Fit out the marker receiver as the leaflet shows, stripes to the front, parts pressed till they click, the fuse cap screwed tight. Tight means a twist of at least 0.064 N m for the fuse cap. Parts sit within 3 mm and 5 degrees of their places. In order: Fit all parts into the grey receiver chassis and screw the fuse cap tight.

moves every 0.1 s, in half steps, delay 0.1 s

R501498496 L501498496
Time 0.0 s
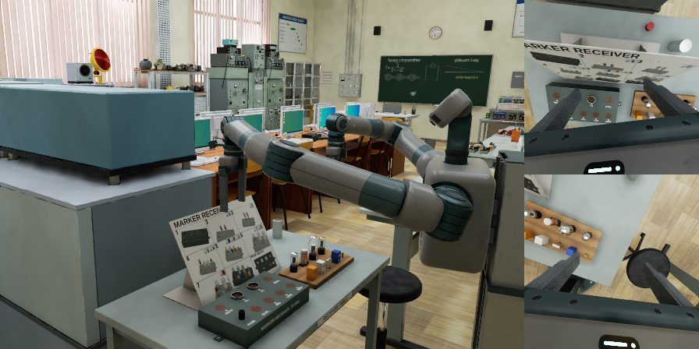C512 R575609694500600500537500593128e649556733 L478606613500600500537500593128e517552538

R501494496 L501496496
R501486498e496490501 L501488496e500494506
R501476498e496478501 L503476497e500482506
R501462498e496464501 L503462497e500468506
R503452497e496454499 L503452497e502456507
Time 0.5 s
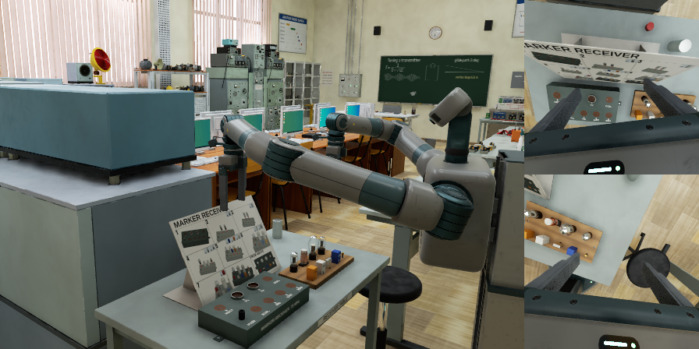C512 R575607694500600500537500593128e649554733 L477605613500600500537500593128e517550538

R501440496e494446498 L501440496e503448510
R501432496e494444498 L501432496e503444510
R501434496e494444500 L501436496e503446510
R501440496e494446500 L501442498e501448509
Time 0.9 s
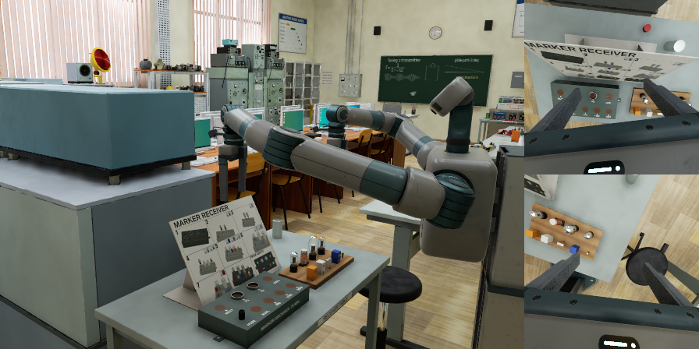C512 R575599694500600500537500593128e649546732 L478596613500600500537500593128e517542539

R501440496e494444500 L501442498e501448509
R501440498e496444501 L501442498e502446507
R501440498e496442499 L501440496e500446506
R501440496e496442499 L501440496e500446506
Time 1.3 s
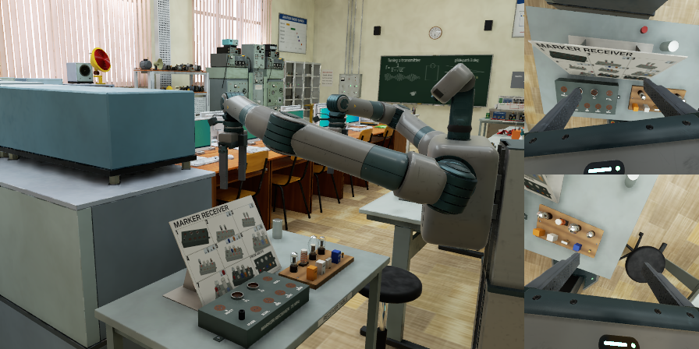C512 R575589694500600500537500593128e649537732 L477586613500600500537500593128e517532539

R501442496e496442499 L501440496e500446506
R501440496e496444501 L503442497e500446506
R501438496e496442501 L503440497e502444507
R503440497e496444499 L501440496e502446507
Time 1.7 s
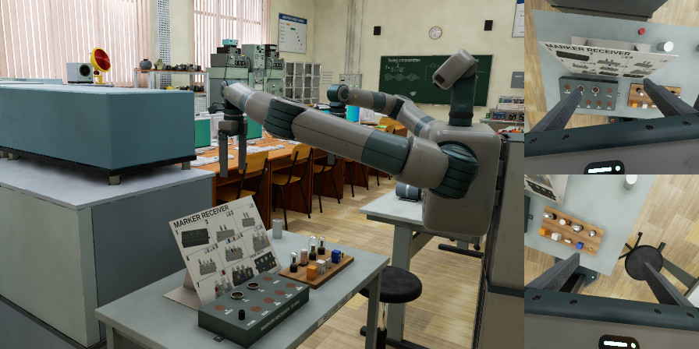C512 R575579694500600500537500593128e649527732 L478576613500600500537500593128e517523539

R503444497e496446499 L501444496e502450507
R501448496e496450501 L501448496e500454506
R501444496e494446500 L503444497e500450506
R501442498e494444500 L501442496e500446506
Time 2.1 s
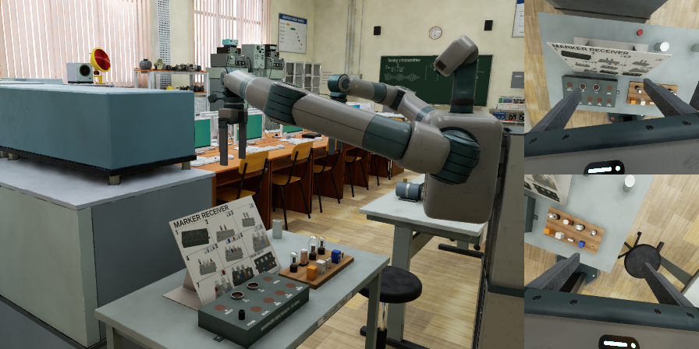C512 R575570694500600500537500593128e649518732 L478567613500600500537500593128e517513539

R501440496e494442500 L501440496e502444507
R501442496e496444501 L501442496e502446507
R501448496e496446501 L503448497e500450506
R501458496e496452501 L503458497e498458506
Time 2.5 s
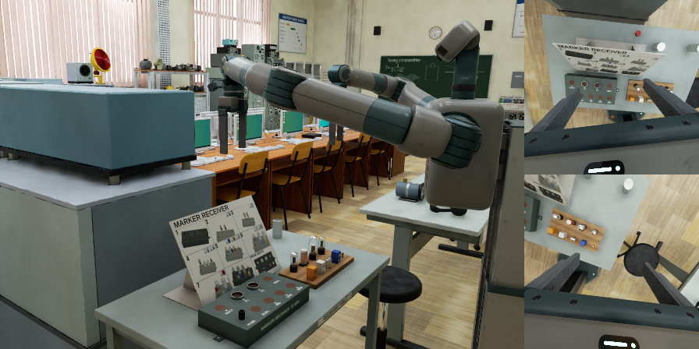C512 R575560694500600500537500593128e649508732 L477557613500600500537500593128e517504539

R501470498e496466501 L501472496e500472506
L501484496
hold
R501494496
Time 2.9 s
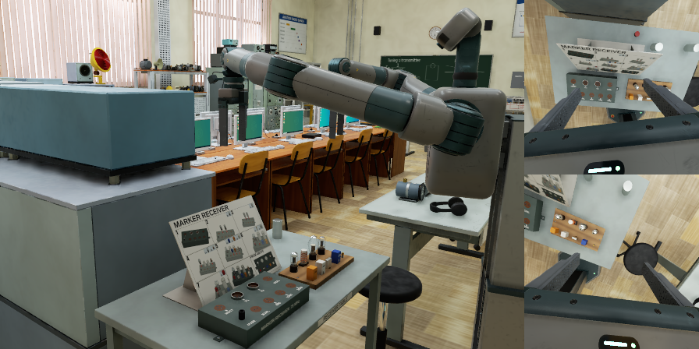C512 R575555694500600500537500593128e649502733 L478552613500600500537500593128e517498538

hold
hold
hold
hold
B501504500
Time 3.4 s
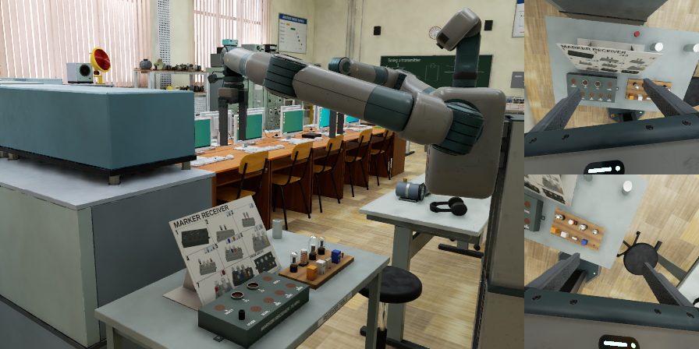C512 R575555694500600500537500593128e649501733 L478552613500600500537500593128e517497538

B505513500
B511526500
B515538500
B519548500
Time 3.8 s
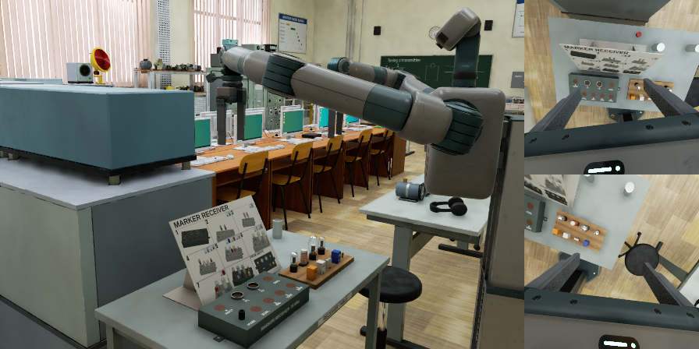C512 R574555692500600499537501593128e645501728 L476551612500600499537501593128e513497534

B521555500
B523558500
B522557500
B521553500
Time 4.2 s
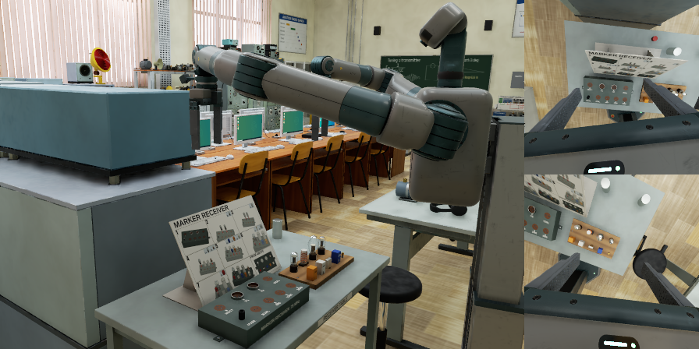C512 R556555673500600500537500593128e628501710 L458552593500600500537500593128e496497516

B518546500
B514537500
B509525500
B505512500
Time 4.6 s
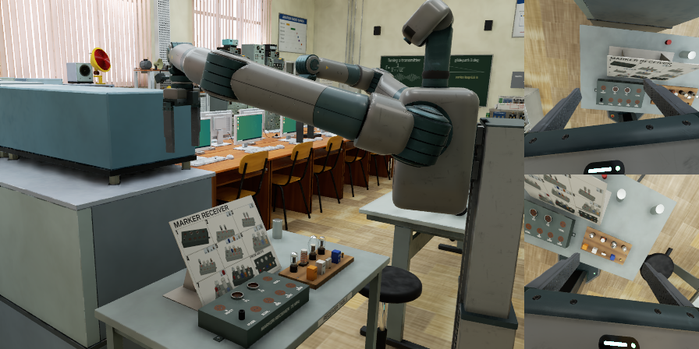C512 R539555655500600500537500593128e615501695 L442552575500600500537500593128e482497501

hold
hold
hold
hold
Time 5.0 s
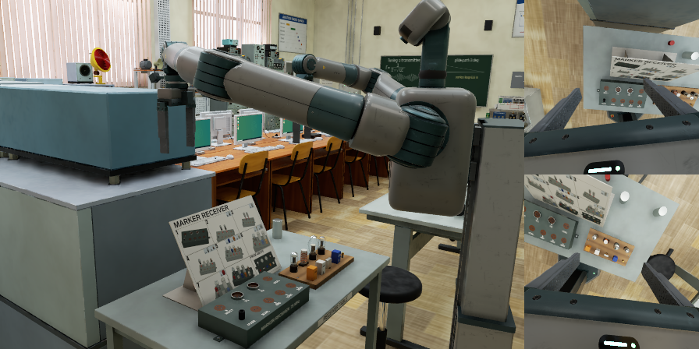C512 R538555653500600500537500593128e612501692 L440551573500600500537500593128e480497498

hold
hold
hold
R504498499
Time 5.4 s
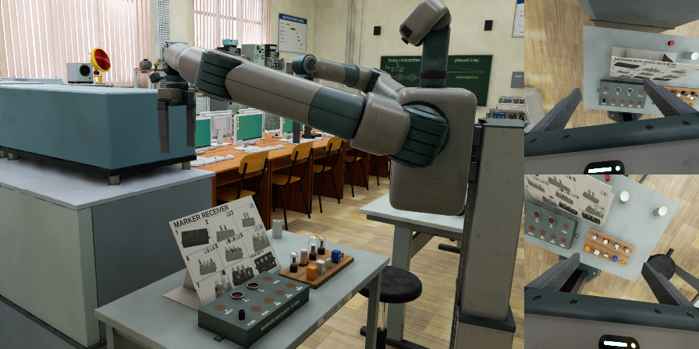C512 R537555653500600500537500593128e612501692 L440552573500600500537500593128e480497498

hold
hold
hold
hold
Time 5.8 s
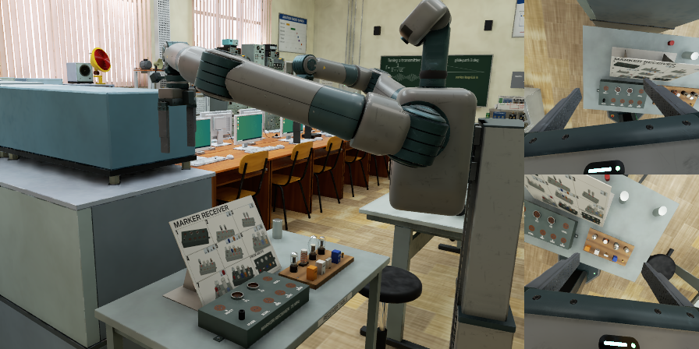C512 R538555654500600500537500593128e612501692 L440552574500600500537500593128e480497498

R499514485500502500460 L513494477
R496534475500506500460 L526490458
R494562459500510500460 L542482432
R492584446500514500460 L554478409
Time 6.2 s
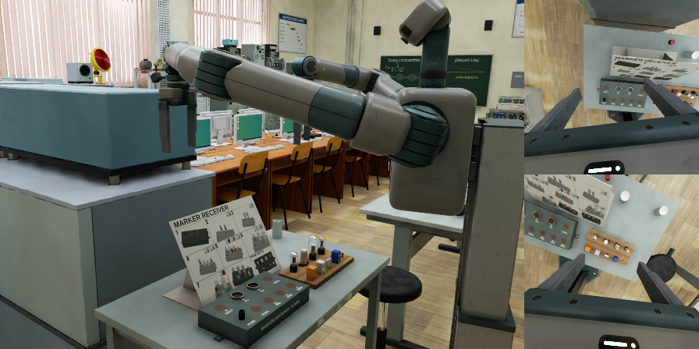C512 R537557652500600500538500592092e611502692 L442551571500600500537500593128e479497495

R489602436500516500463e452526497 L563472391e496484382
R487612431500518500500e444528495 L570470383e503482375
R486618433500516500500e440534495 L574470378
R488622438499516502500e439542493 L576470379
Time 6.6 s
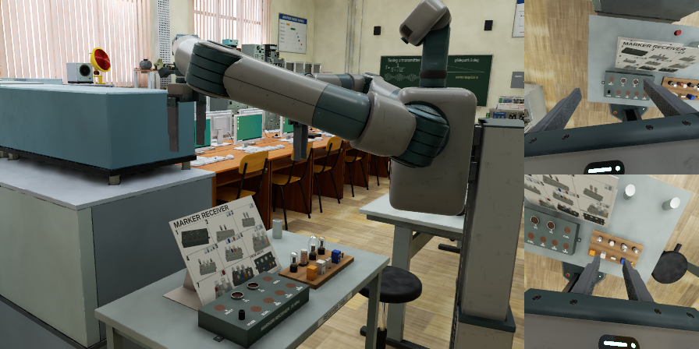C512 R535573643501600500546500589046e604506692 L451547556499600500537500593128e478494475

R492626446499514502500 L577470377
R492628452499512502500 L576470379
R494630459499510502500 L577470377
R495632466499508502500e447564487 L574470378
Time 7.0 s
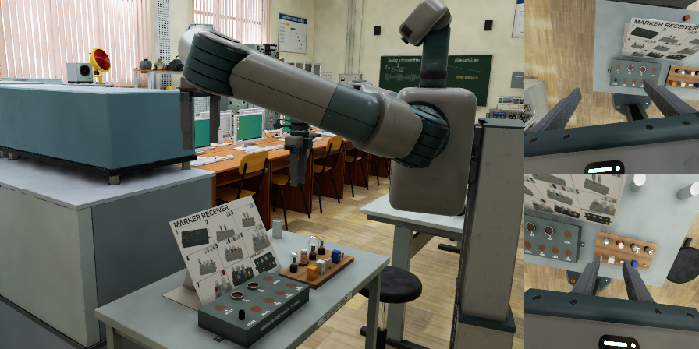C512 R533594634501600500554500584046e595514691 L463543536499600500537500593128e482492454

R497634473499506502500 L575470376
R499634480499506502500 L574470380
R500636487 L571472387
R501634492 L564474400e546504415
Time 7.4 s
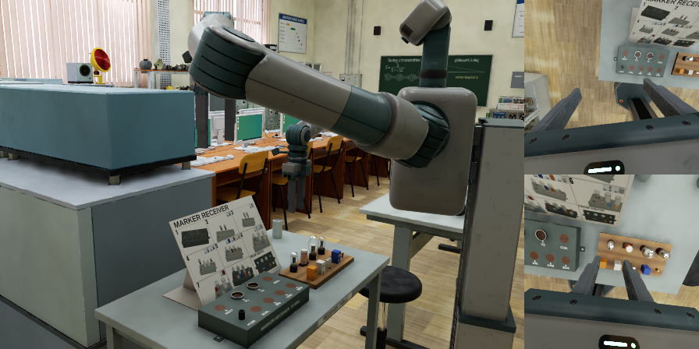C512 R532614630501600500557500582046e587525689 L474539518499600501537500593128e489493434

R501626496e473570486 L552478421e539500433
R501614498 L538484442
R501588498 L523490466
R502564501 L512494483
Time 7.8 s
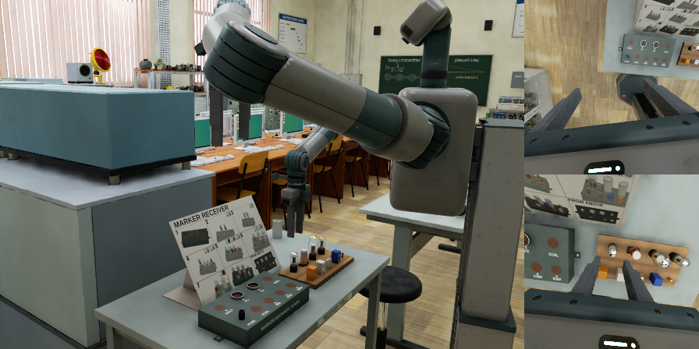C512 R532638628500600500558500581046e583537687 L484535501499600501537500593128e496493421

R502534501
R502516501502500501500
hold
hold
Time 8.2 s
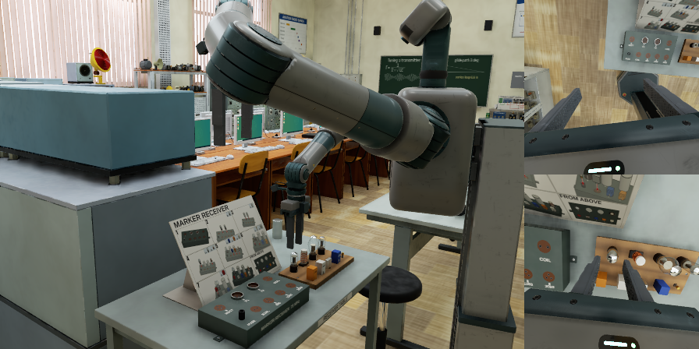C512 R532647628500600500558500581046e582542686 L485534499500600500537500593128e497493419

hold
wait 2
R504498501 L504498499
R504496499
L504496499
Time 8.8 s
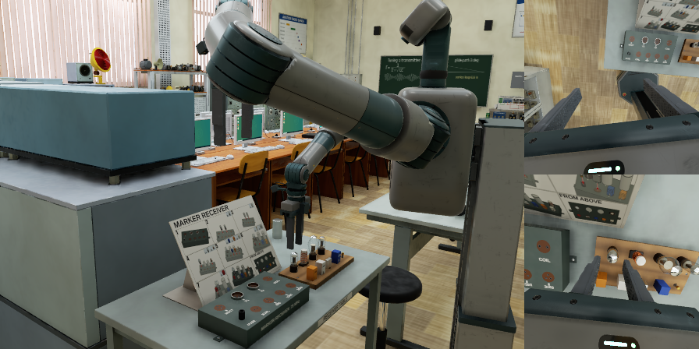C512 R532647628500600500558500581046e581542686 L486534499500600500537500593128e497493419

L504496499
R502498501
hold
hold
R503514503
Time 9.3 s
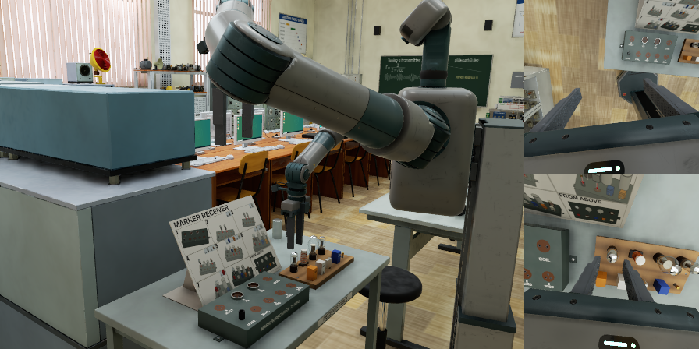C512 R532647628500600500558500582046e582542686 L486534499500600500537500593128e497493419

R503532503
R503556503
R502572501
R502580501
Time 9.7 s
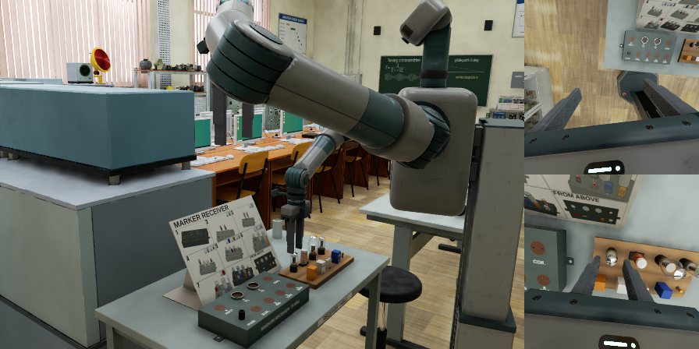C512 R532653629500600500558499581046e581545685 L486534499500600500537500593128e497493419

R502580501499500502500e487542484
R503564499e488536485
R503546499
R503526499
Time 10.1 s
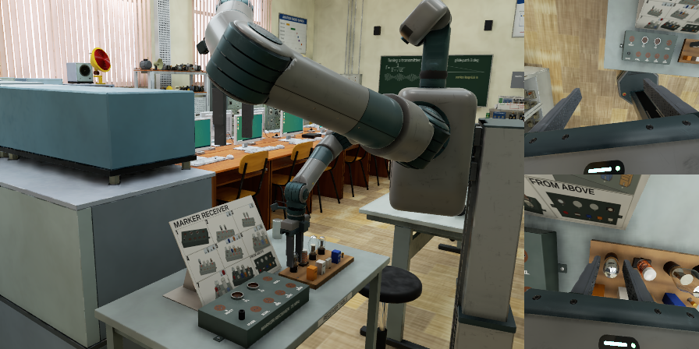C512 R532666629500600500558500581046e580552683 L486534499500600500537500593128e497493419

hold
hold
hold
hold
R502498501500500500471
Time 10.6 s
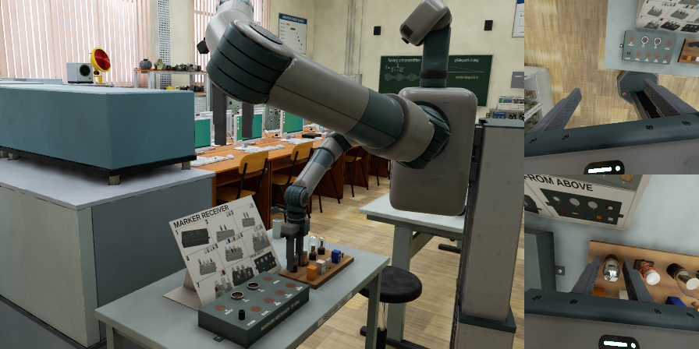C512 R532668629500600500558500581046e579554682 L486534499500600500537500593128e497493419

hold
hold
hold
R501488498
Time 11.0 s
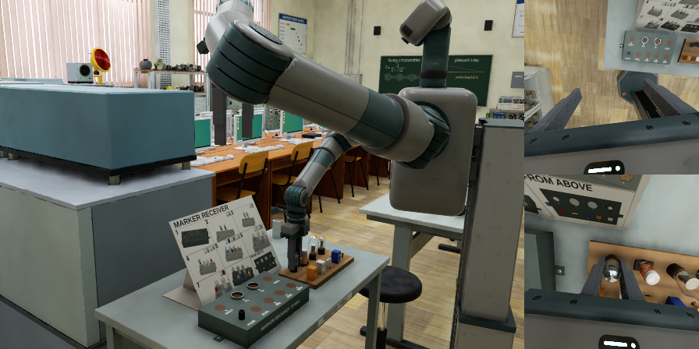C512 R532668629500600500558500581029e580554682 L486534499500600500537500593128e497493419

R501470498
R493446489
R482426472
R466422447
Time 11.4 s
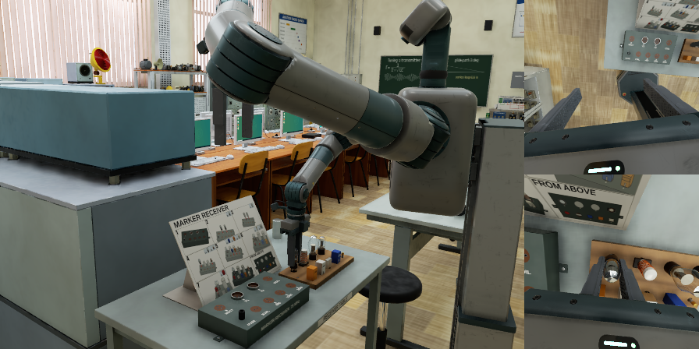C512 R532663628500600500558500581028e580552683 L486534499500600500537500593128e497493419

R447432423
R435452404e403490445
R426470392e394498434
R423482389e392506422
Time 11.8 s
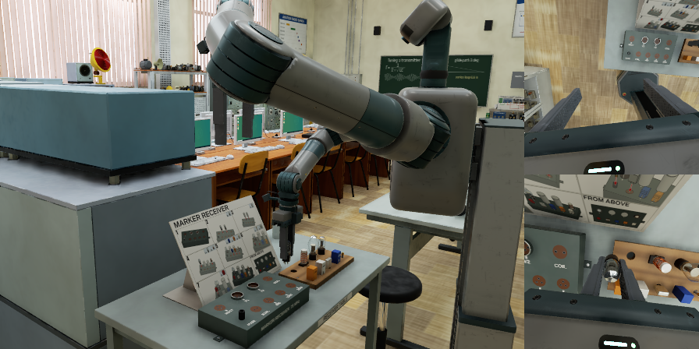C512 R524653618500600500558500581028e570548679 L486534499500600500537500593128e497493419

R423486389e399512416
R424488387e404512412
R426488388e410512408
R426490388e414512403
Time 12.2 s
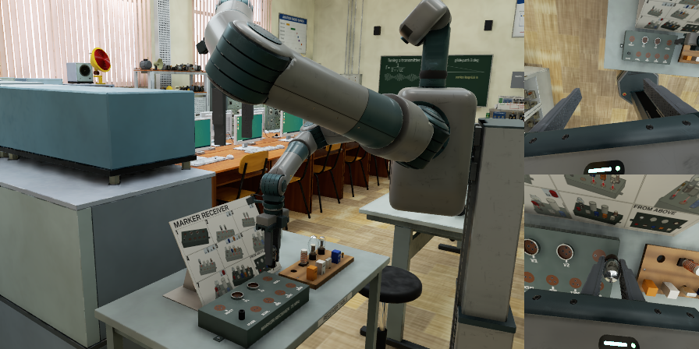C512 R510650597501600500558499581028e553549665 L486534499500600500537500593128e497493419

R423490389
R423490389499498502500
R423488389
R428490393
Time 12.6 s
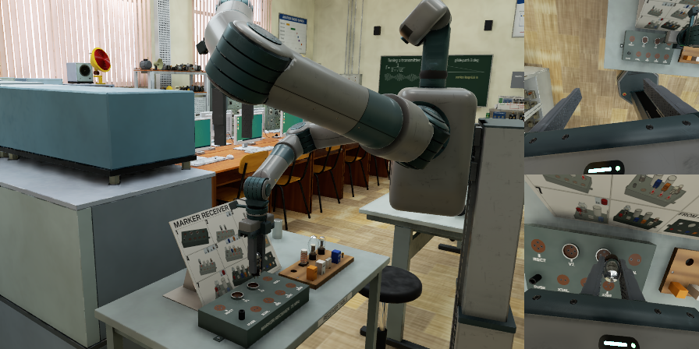C512 R498649580501600500558499582028e539551648 L486534499500600500537500593128e497493419

R434494401
R448504421
R465516449
R484520473
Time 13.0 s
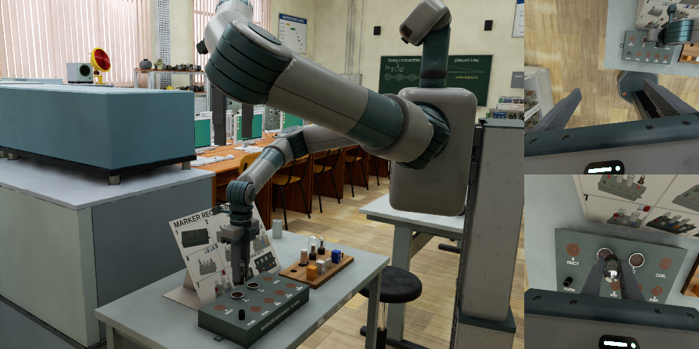C512 R487649563500600500557500582028e530553631 L486534499500600500537500593128e497493419

hold
hold
R502500501
hold
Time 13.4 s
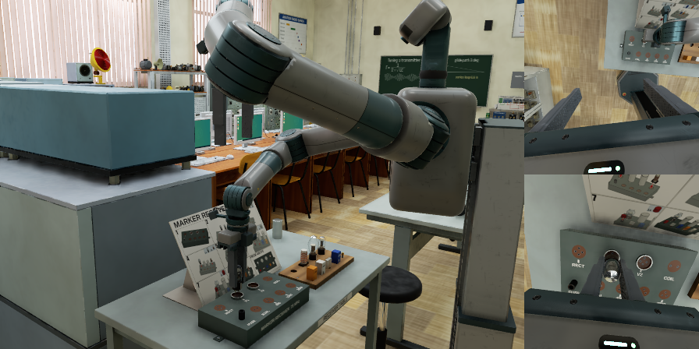C512 R484651560500600500557500582028e529555627 L486534499500600500537500593128e497493420

R502498501
R502500501
R504510501500502500500
R504522501
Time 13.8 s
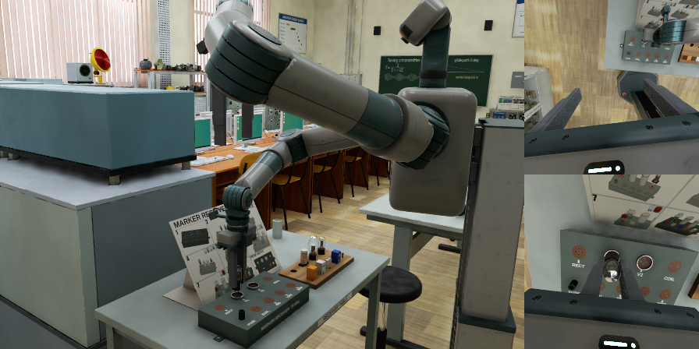C512 R484652560500600500557500582028e529555627 L486534499500600500537500593128e497493419

R504528501
R502530501
R502528501
R503526499
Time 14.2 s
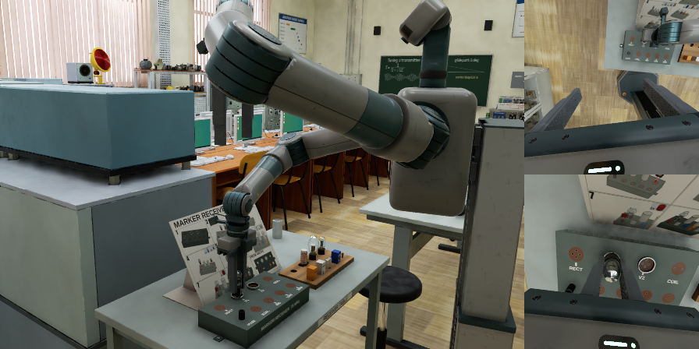C512 R484656560500600500558500581028e529558626 L486534499500600500537500593128e497493419

R502530501
R502532501
R502530501
R502520501
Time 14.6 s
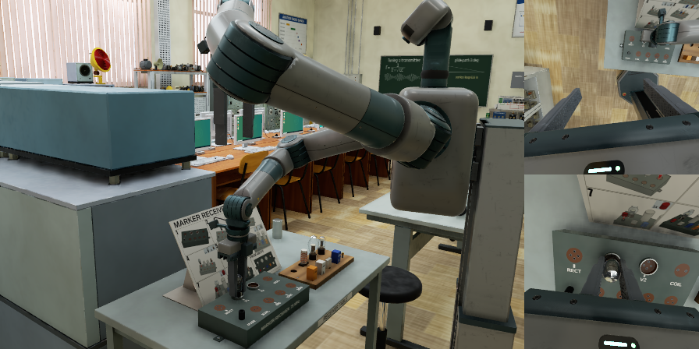C512 R485659560500600500558500581029e529560625 L486534499500600500537500593128e497493420

R502508501
R502498501
R502494501
hold
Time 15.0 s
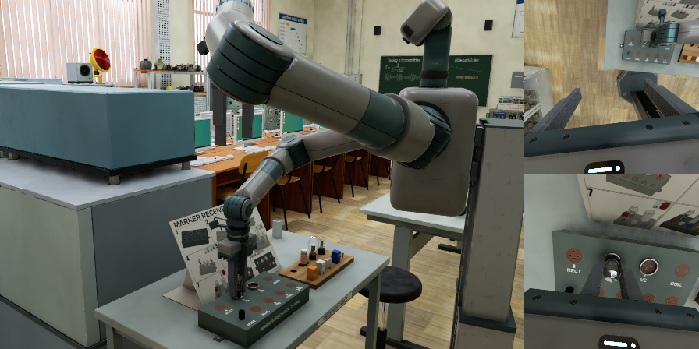C512 R485659560500600500558500581028e529560625 L486534499500600500537500593128e497493420

hold
hold
hold
hold
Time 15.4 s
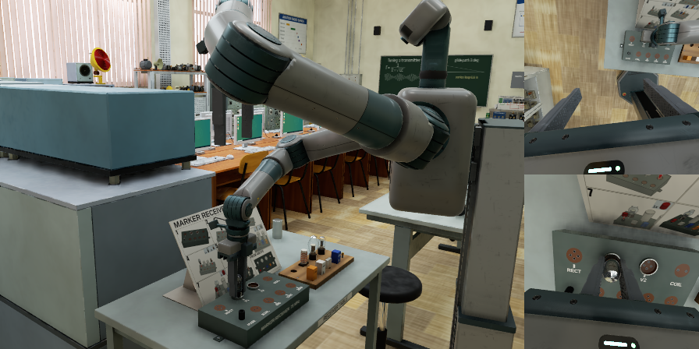C512 R485659560500600500558500581028e529560625 L486534499500600500537500593128e497493419

R502496501500500500518
R502498501
hold
R504498501
R504480501
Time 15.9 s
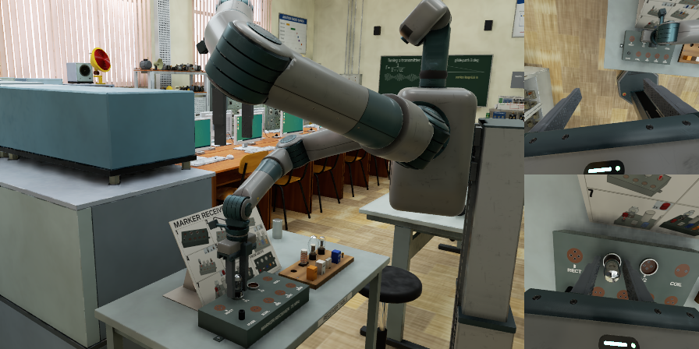C512 R484659560500600500558500581046e529560625 L486534499500600500537500593128e497493419

R504456501
R501420503
R505394504
R514382520
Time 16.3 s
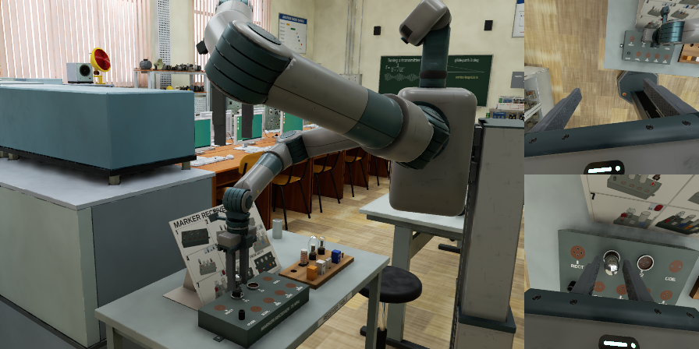C512 R484651560500600500558500581046e529556627 L486534499500600500537500593128e497493419

R532390541
R554420573
R573456599
R583486616
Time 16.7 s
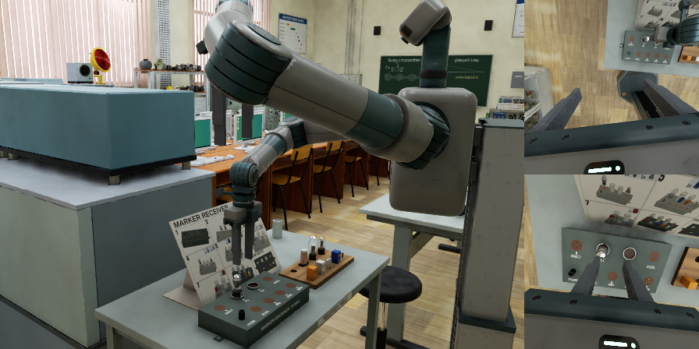C512 R490634567499600500558500581046e530545636 L486534499500600500537500593128e497493419

R587500619e574486612
R588506619e582490609
R588508619e588488604
R589508618
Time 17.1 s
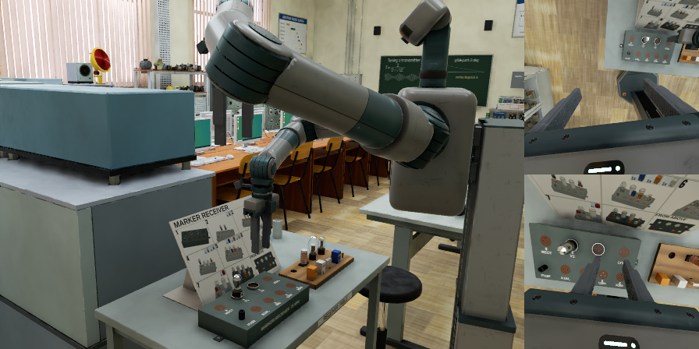C512 R503634587499600500558500581046e542542656 L486534499500600500537500593128e497493419

R588508619
R588508619
R588508619
R588510619
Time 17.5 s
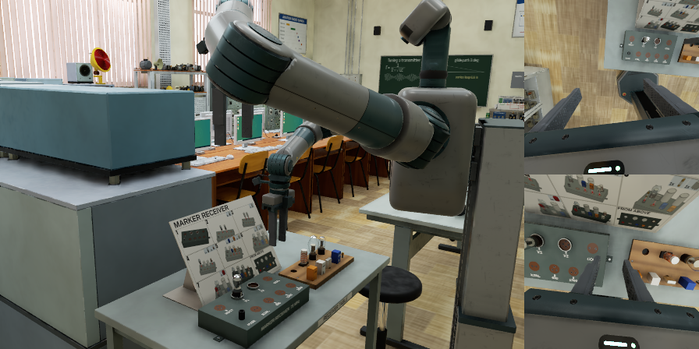C512 R517635607500600500558500581046e559540673 L486534499500600500537500593128e497493419

R588508619e626486574
R587508619e629482566
R587508617e632480559
R587508617
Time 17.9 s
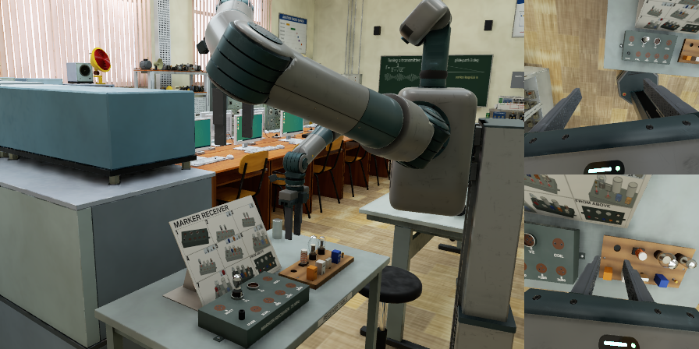C512 R530637625500600500558500581046e581538686 L486534499500600500537500593128e497493419

R587508617
R587508619
R587508619
R587508619
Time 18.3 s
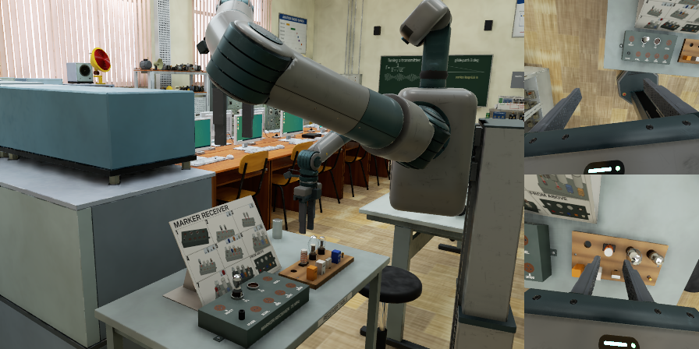C512 R546639647500600500558500581046e604536694 L486534499500600500537500593128e497493419

R586508614e627486508
R578516603e606490502
R566526588e577494498
R543538558
